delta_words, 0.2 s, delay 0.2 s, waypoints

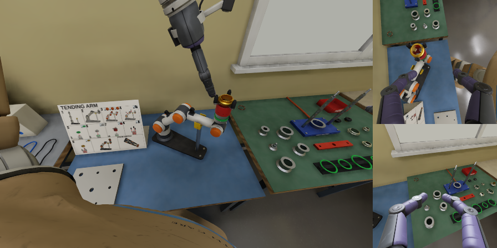R 519 216 247, 21 51 83, 97 1 -24, 29, tips 0 -23 146, 0 23 147. L 54 154 291, 42 91 0, 2 -1 -100, 75, tips 0 46 146, 0 -45 146. Base. Head 24 47. Camera 665, 0 73 68, 100 0 0

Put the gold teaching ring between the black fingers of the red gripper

R away 1 tipaway 0 open 1i500500500 L left 46 up 2 near 21 tipaway 1 ccw 1 tipleft 1 open 2t500501500i500500500 B500500500 E501500
